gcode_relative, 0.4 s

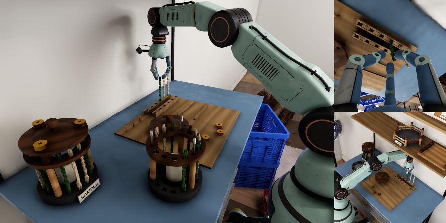R 601 -224 963, 4 -1 -100, 0 -100 1, 23, tips 0 -19 147, 17 10 147, -17 10 147. Base. Camera 103 558 1258, 44 -77 -47, -87 -50 0

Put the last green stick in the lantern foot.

G91 G1 X0.1 Y0.4 Z-4.1 A0.0 B0.0 C0.0 S19.9
M100 (thumb) 0.0 2.2 0.0
M100 (index) -2.0 -1.5 0.0
M100 (middle) 2.6 -1.5 0.0
